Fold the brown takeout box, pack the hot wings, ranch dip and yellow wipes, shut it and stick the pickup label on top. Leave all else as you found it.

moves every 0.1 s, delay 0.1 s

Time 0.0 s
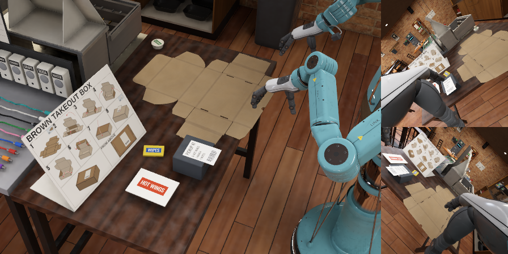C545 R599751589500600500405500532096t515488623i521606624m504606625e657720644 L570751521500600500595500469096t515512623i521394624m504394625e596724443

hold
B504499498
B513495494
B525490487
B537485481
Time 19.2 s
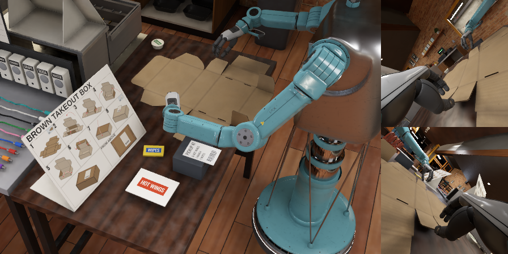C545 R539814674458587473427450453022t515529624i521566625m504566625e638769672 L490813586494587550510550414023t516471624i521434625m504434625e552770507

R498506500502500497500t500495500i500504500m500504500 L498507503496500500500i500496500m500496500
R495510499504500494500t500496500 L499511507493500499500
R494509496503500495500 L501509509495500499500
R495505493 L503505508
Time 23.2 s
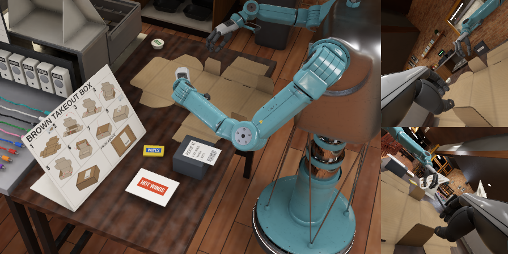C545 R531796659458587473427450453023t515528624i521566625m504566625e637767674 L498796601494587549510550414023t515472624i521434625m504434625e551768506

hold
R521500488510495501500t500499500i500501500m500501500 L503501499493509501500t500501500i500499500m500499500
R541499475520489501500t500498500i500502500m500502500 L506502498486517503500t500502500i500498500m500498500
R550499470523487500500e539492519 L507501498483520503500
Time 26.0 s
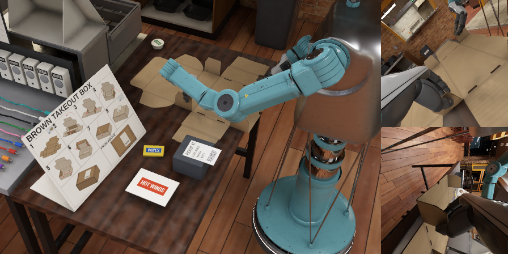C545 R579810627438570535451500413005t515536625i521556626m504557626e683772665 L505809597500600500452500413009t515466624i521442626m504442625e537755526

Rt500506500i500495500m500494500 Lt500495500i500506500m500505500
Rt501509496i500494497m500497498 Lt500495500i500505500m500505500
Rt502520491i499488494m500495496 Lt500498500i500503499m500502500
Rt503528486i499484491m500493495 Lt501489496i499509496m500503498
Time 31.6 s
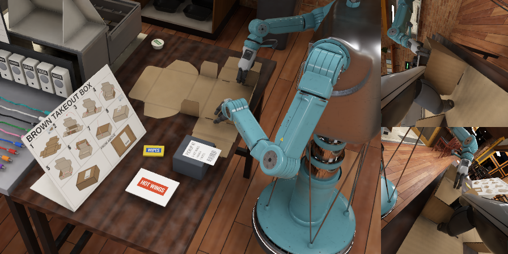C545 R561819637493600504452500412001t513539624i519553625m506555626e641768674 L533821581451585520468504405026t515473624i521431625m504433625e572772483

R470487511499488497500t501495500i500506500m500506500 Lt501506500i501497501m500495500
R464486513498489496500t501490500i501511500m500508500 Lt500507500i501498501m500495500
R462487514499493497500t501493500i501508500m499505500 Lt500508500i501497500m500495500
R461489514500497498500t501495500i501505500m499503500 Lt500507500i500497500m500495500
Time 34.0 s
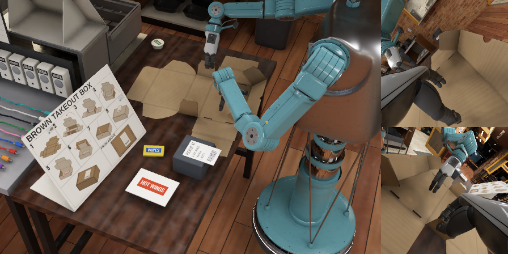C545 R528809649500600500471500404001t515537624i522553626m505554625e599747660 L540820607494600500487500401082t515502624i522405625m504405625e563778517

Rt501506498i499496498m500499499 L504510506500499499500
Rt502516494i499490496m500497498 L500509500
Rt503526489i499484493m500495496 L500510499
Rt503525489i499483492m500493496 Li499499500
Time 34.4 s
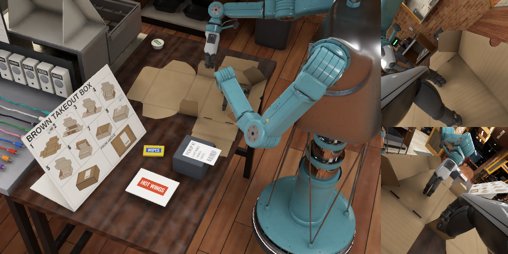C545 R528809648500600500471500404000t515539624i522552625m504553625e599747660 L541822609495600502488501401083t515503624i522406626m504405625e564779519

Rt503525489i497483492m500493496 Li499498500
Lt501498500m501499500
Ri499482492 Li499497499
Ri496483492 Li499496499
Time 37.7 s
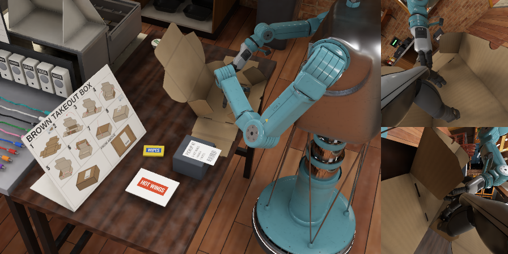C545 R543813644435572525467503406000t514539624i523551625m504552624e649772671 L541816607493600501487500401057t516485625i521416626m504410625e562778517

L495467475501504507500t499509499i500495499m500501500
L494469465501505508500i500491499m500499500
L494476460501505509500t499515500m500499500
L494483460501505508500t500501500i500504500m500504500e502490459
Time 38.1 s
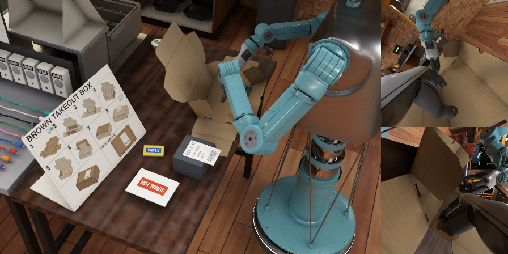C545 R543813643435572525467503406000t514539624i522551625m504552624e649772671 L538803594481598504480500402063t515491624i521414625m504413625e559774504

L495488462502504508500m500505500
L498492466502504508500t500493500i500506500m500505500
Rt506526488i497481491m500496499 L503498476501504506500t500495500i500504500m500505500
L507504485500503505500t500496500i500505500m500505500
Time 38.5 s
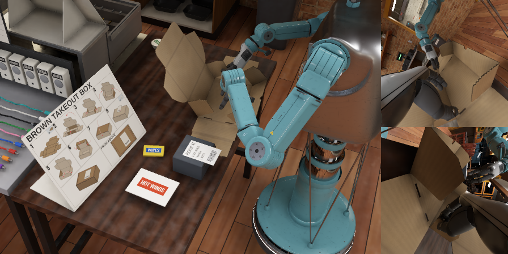C545 R543813643435572525467503406000t514539624i522551625m504552624e649772671 L537799580471595508474500403052t515486624i521420625m504419625e562769488

L512511490501502504500t500496500i500504500m500505500
R501506500500500498500 L516517491501502504500i500505500m500505500
L519524491501502503500t500496500i500504500m500505500
L520527493500501503500t500496500i500503500m500504500
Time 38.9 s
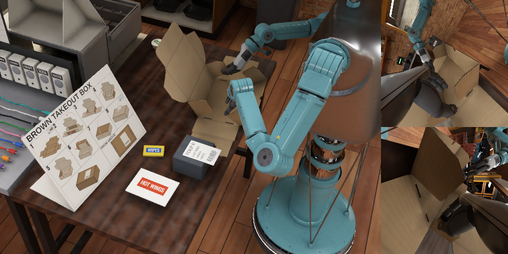C545 R543813643435572525467503406000t513540623i520552625m504553625e649772671 L544806576466593511471500404042t515482624i521426625m504425625e569769480

L513518496500501502500i500502500m500501500
Lt501489498i500508499m500504499
R500506501 Lt500498500i500502500m500501500
Lt499501500i500498500
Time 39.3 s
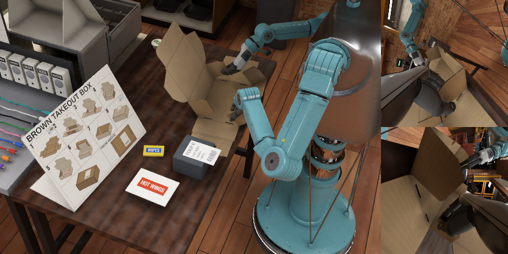C545 R543813643435572525467503406000t513540623i520552625m504553625e649772671 L547810575464593511470500405030t516474624i521432625m504429625e572769479

Rt508525488m501494497 Lt499501501i500501501m500502501
L499500499t500497500i500504500m500504500
L500500498t500496500m500505500
Lt500495500i500506500m500505500
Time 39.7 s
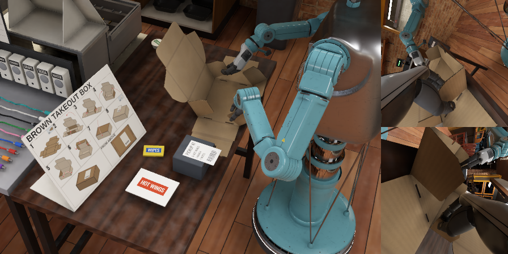C545 R543813643435572525467503406000t514540623i520552625m505552625e649772671 L547810574464593511470500405027t515474624i521433625m504432625e572769478

Lm500505500
Lt500496500i500505500m500505500
Lt500496500i500506500m500505500
Lt500496500i500506500m500505500
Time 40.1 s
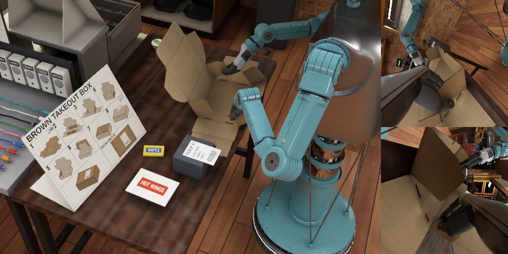C545 R543813643435572525467503406000t514540623i520552625m505552624e649772671 L547810574464593511470500405017t515470624i521439626m504438625e572769478

Lt500496500i500506500m500505500
Lt500496500i500506500m500505500
Lt500496500i500506500m500505500
Lt500496500i500505500m500505500
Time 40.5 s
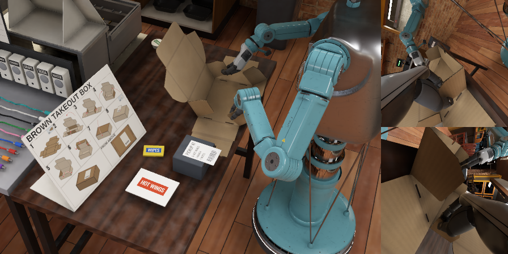C545 R543813643435572525467503406000t514540623i520552625m505552624e649772671 L547810574464593511470500405005t516465624i521446626m504444626e572769478

Lt500496500m500505500
Lt500495498i500505498m500502499
L498501501499500498500t501485495i499512495m500503498
L495504503498500493500t502476490i498518492m500505496
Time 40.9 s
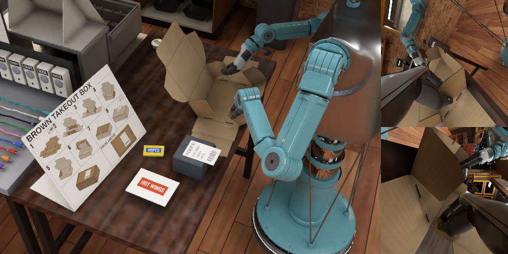C545 R543813643435572525467503406000t514540623i520552625m505552624e649772671 L547810574465593511470500405000t516463624i521448626m504448624e572769478

L492506505496500487500t502475489i498519491m500506497
Rt509525489m500495498 L489508506495500484500t503475489i497521490m501507497
L489510507495500485500
L490511506496500488500
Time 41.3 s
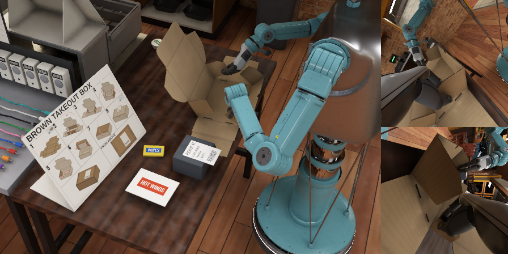C545 R543813643435572525467503406000t514540623i520552625m505552625e649772671 L544812577484599505471500404000t515461624i522449626m505449624e564769485

L491513505497500491500i497519491
L492514504498500495500
L493515503499500498500
R502509499501501497500 L495513501
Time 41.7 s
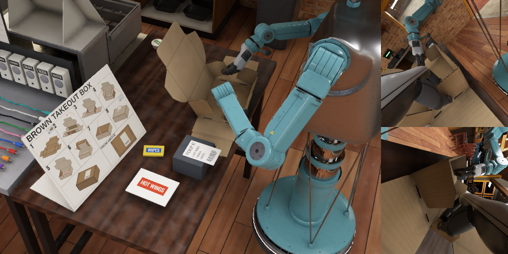C545 R543813643436572525467503406000t514540624i520551625m505552625e649772671 L540817579493600502471500404000t515462624i522450625m505449625e562771491

R504512497502503496500 L498511500500500501500
R505513497502502496500 L499508499
R505514498500501496500 L500506499500501501500
R504515498
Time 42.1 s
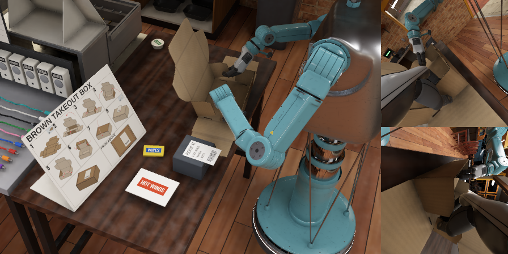C545 R545816642439574528465506407000t515539624i520551625m505552624e649774669 L540819579493600503471501404000t515462624i522450625m505449625e562771491

R503515497500500498500
R502514496
R501513496
R500510498 Lt504475488m500508495
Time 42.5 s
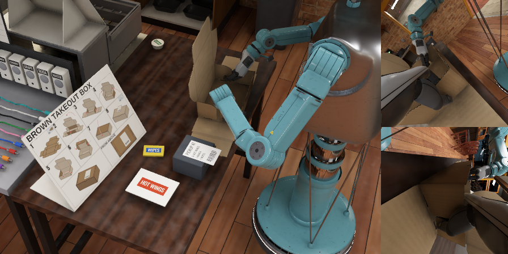C545 R546820640439574528465506407000t517540624i520552625m505552624e650775668 L540819579492600503471501404000t515462624i522450625m505449625e562771491

Rt504525489i499480490m500497499
hold
hold
hold
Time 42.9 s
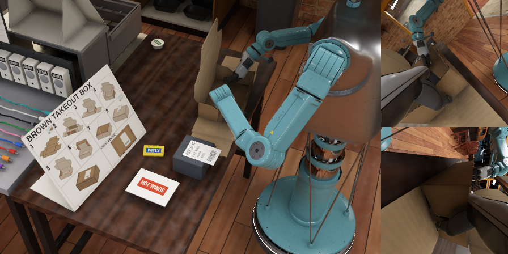C545 R546820640439574528465506407000t518540624i521552625m505552624e650775668 L540819579492600503471501404000t516462624i522450625m505449624e562771491

B498499501
Rt502525489 B491494505
Lt505475489 B479485513
B468476520
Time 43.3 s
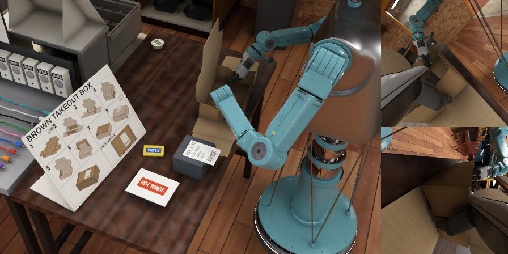C545 R549820639439575527467506406000t518540624i522552625m505552625e653775668 L543819578492600503472501404000t515462624i522450625m505449624e568771490

B462471524
B462471524
B467476521
B478484514
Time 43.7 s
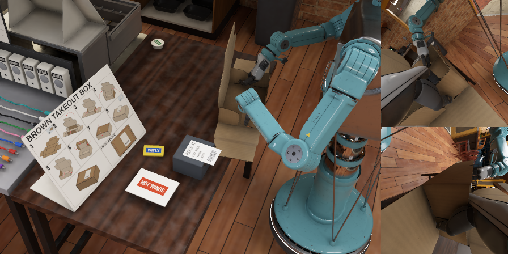C545 R565820635437574522473506404000t517540624i522551625m505552625e666775672 L564819574492600502479500402000t515462624i522451625m505449624e594771488

hold
hold
Rt502525488
hold
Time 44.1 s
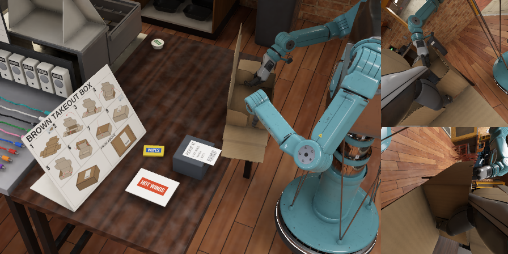C545 R567820635437575521474506404000t517540624i522551625m505552625e667775673 L566819574492600502480500402000t516462624i522451625m505449624e598771488

Lt506474489
hold
Rt501524489
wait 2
R497502501500499500500 L500502500500499500500
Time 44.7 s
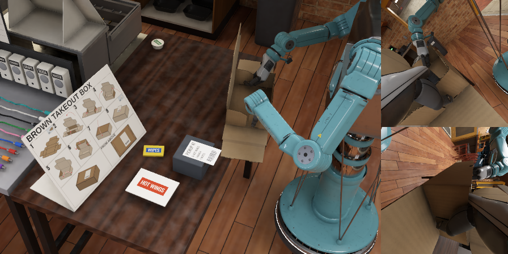C545 R567820635437575521474506404000t517540624i522552625m505552625e667775673 L566819574492600502480500402000t516462624i522451625m505449624e597771488

R495504500500497500500 L501504501500497500500
R495506497
R496507493 Lt505480492i497513494m499507496
R497508490 Lt502493498i499504498m500502499
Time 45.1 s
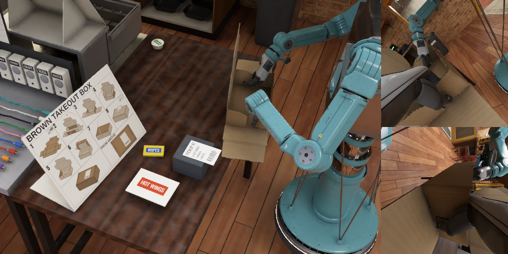C545 R565821634436574520477506403000t517539624i521551625m505551624e666775672 L567819574492600502483500402000t516462624i521451625m505449624e598771488

R496509489501500499500t500525488 L501501499t501500500i501499500m501500500
R497509492 L501485500500500503500t501501500i501499500m501499500
Rm500499499 L501468500501500506500t501502500i501498500m500498500
Rt501526488i498484492m500495497 L500459500502500508500i501498500m500498500
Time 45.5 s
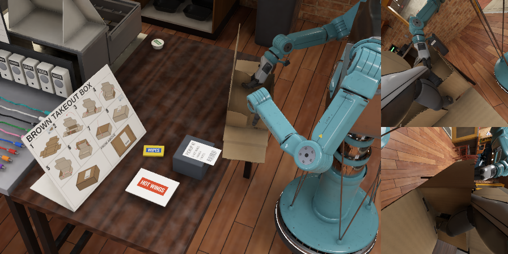C545 R564821631435573521476506403000t517538624i521550625m505550624e665776670 L567813574488599502482500402002t516465624i522449625m506447625e597770486

R501509498500499499500 L500461497502500509500t500505500i501493500m500494500
L502467486504500513500t500508500i500487500m500490500
L505475474505500517500t499506500i499489500m499491500
L509487468506497516500t499502500
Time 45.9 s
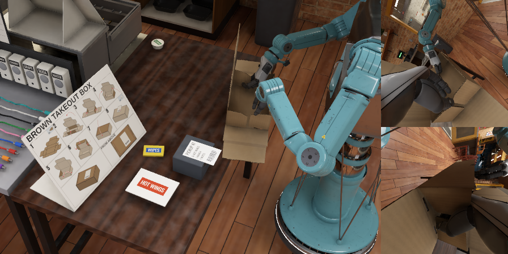C545 R564821631435573520477506403000t517538624i521550625m504549623e665776671 L568798568469595508483502402019t516471624i522438625m505438625e600763475

L511497468506493512500e533470455
L512502468506492510500i499499500e536468460
L514505468506493510500
L517510467504496511500
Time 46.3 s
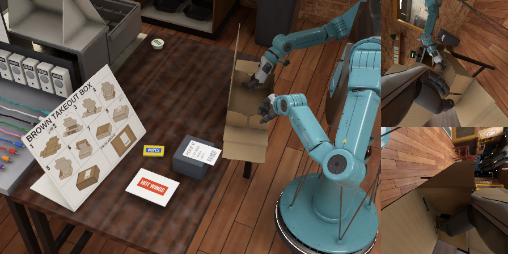C545 R564821631435573520477506403000t517538624i521550625m504549623e665775671 L572797555453587512492510401021t515471624i521435625m505436625e615750458

L520516467501499511500
L521521467500502513500m499499500
L520534464501505518500
L517547463501509523500
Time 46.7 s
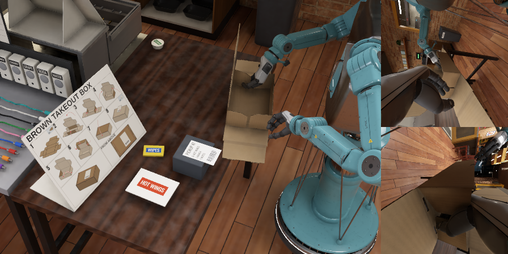C545 R564821631435573520477506403000t517538624i521550625m504549623e665775671 L580806540436575517487511401021t515471624i521435625m504435625e636741451

L511558468501511526500
L503562476502510527500
L493557486503506528500
L484549494505502527500
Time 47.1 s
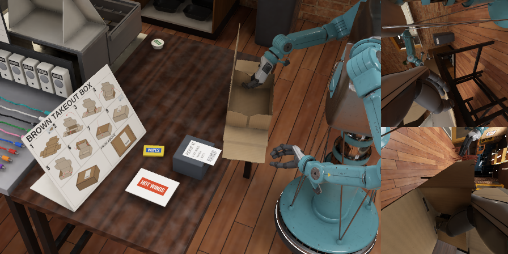C545 R564821631435573520477506403000t517538624i521550625m504549623e665775671 L580829530414543529471505405021t515471624i521435625m504435625e648755461

L467535503504497520500
L451522508501494512500
L441511510498493506500
L442505509498494503500
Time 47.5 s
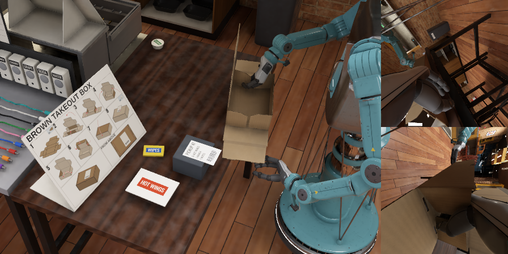C545 R564821631435573520477506403000t517538624i521550625m504549623e665775671 L561839533405521524476502403021t515471624i521435625m504435625e642772477

L462502506499496501500
L486501502
hold
hold
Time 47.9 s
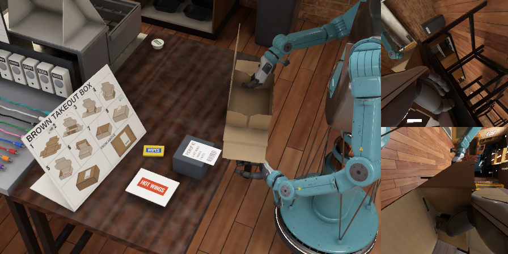C545 R564821631435573520477506403000t517538624i521550625m504549623e665775670 L552839534404520521479501402021t515471624i521435625m504435625e636775480

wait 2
L499501499
L498501499
L498501500
hold
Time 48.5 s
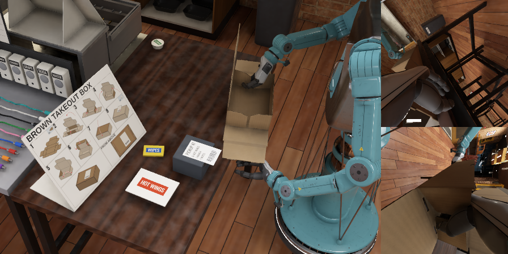C545 R564821631435573520477506403000t517538624i521550625m504549623e665775671 L552839534404520521479501402021t515471624i521435625m504435625e636775480

hold
hold
L499482494500501496500t500501500i500499500
L498464490500503492500t500503500i500497500m500498500e496469460
L498454493500504490500
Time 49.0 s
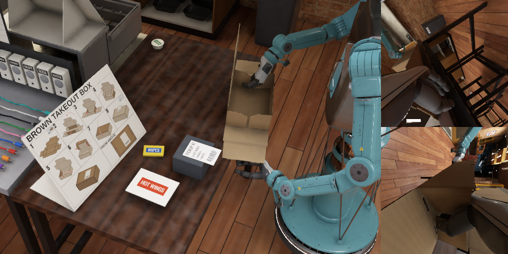C545 R564821631435573520477506403000t517538624i521550625m504549623e665775670 L551834532405524521478501402022t515471624i521435625m504435625e636769472

L499452499500504489500m500497500
L499451504500505489500t500503500i500497500m500496500
L499452511501505490500i500498500m500497500
L500456522501504490500t500505500i500496500m500495500
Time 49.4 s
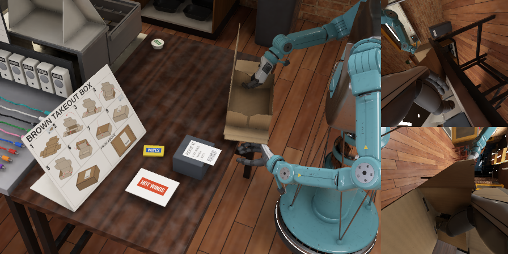C545 R564821631435573520477506403000t517538624i521550625m504549623e665775670 L551815533412539527472504404029t515475624i521431625m504431625e628751456

L502461532501503490500t500503500i500498500m500497500
L502467540499501491500t500505500i500495500m500493500
L502473544498499492500t500502500i500498500m500495501
L503480545497497493500t501505500i500495500m500492500
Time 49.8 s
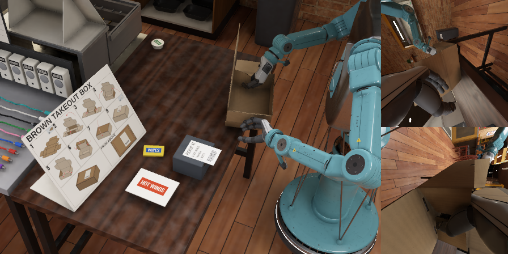C545 R564821631435573520477506403000t517538624i521550625m504549623e665775670 L553799547419551529471508405038t515479624i521427625m504426625e616746455

L504486544496496493500t501502500i500498500m500495500
L503491542496495493500t500506500i500494500m500492500e483536529
L503496539495495494500t500503500i500498500m500496500e489541535
L503506534495495495500t500506500i500495500m500493500e493539538
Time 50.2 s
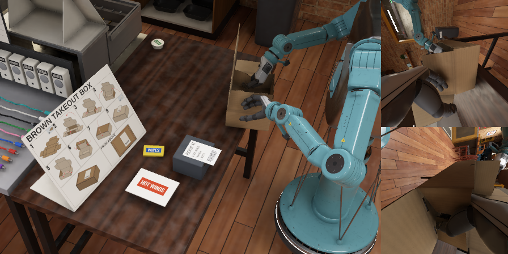C545 R564821631435573520477506403000t517538624i521550625m504549623e665776671 L555794565423561520478504403048t515484624i521422625m504419625e609760467

L502514530496495496500t500503500i500497500m500495500
L501522522497497496500i500493500m500499500
L500528515498499496500t500498500i501496500m500503500
L499531507i501498500m500505500
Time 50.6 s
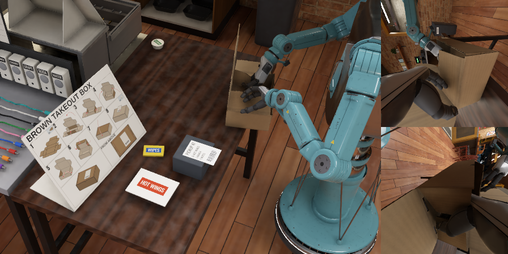C545 R564821631435573520477506403000t517538624i521550625m504549623e665776671 L556800576426566512484500401054t515487624i520422625m504415625e609771480

L499530502t500495500i501503500m500505500
L499525498m500505500
L499520497499500500500t500496500i500501501m500505500
L498513496493500501500t500496500i500499501m500505500
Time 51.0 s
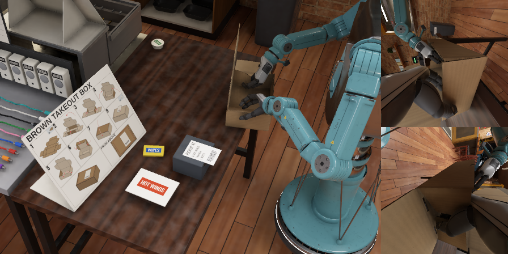C545 R564821631435573520477506403000t517538624i521550625m504549623e664776671 L556811577426567512484500401046t515483624i521423625m504421625e611773481

L498507495487500501500t500496500m500505500
L498503496484500502500t500496500m500505500
L498502497483500502500t500496500m500505500
L498502498485500502500t500496500m500505500
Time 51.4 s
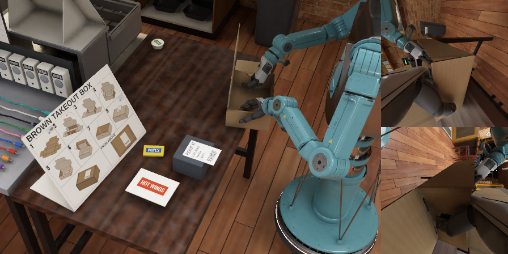C545 R564821631435573520477506403000t517538624i521550625m504549623e664776671 L556814575425566500484482403039t515478624i520421626m504428625e608775485

L499502499488500502500t500496500m500505500
L499501499493499501500t500496500m500501500
Lt500498499i501502499
L499501499499500500500t500496499i500505499m500502499
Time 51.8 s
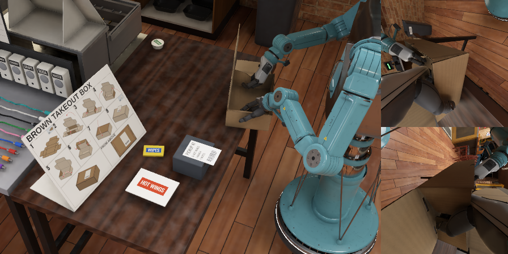C545 R564821631435573520477506403000t517538624i521550625m504549623e665776671 L556814574423563491485468407033t515474625i521421626m504431626e606776489

Lt500495499i500506499m500503499
hold
Lm500503500
Lt500497500i500505500
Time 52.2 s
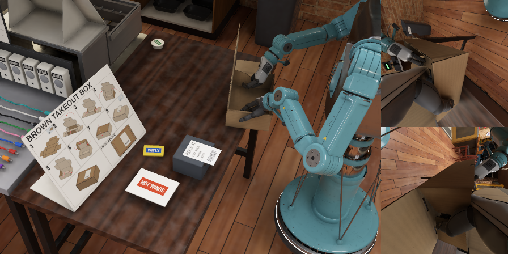C545 R564821631435573520477506403000t517538624i521550625m504549623e664776671 L556814574423563491484467407027t516470624i521423625m504432625e606776489

L499500500t500496499i500506500m500503500
L499500500502500499500t500494498i500506499m500504499
L499500499505500499500t500493498i500507499m500504499
L499500499508500499500t500491498i500507499m500504499
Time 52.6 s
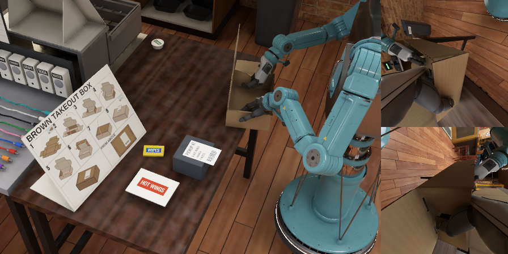C545 R564821631435573520477506403000t517538624i521550625m504549623e664776671 L556814574423564492484469406023t516469623i521427625m504435625e607775488

L499500498510500499500m500504499
L499501498514500498500t501490497i500506499m500504498
L499502498517500497500t501489497i500507499m501506498
L499502498518500497500t502488496
